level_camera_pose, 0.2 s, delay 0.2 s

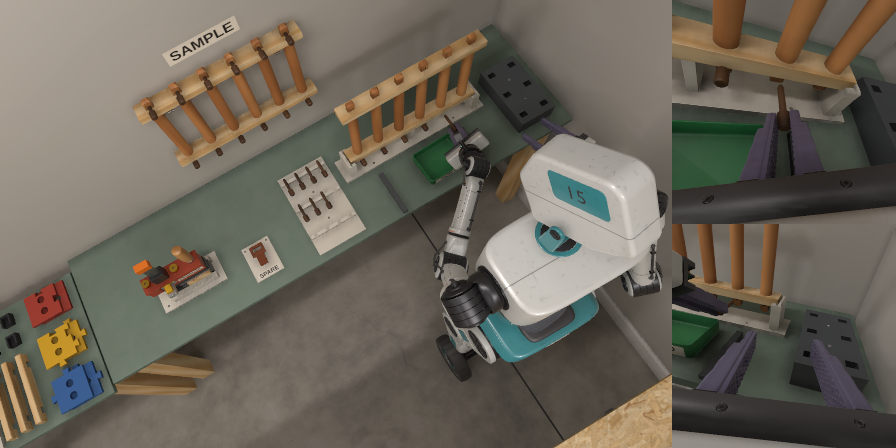R 452 1497 791, -60 26 75, 78 0 63, 70. L 215 1556 842, -13 57 81, 78 -45 44, 16. Base. Camera 1631, -11 94 32, 99 12 0
R613874448440526575578500563070 L554889460487557581578455544016 B500500500

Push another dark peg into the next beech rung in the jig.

L552888462488557581578455544000
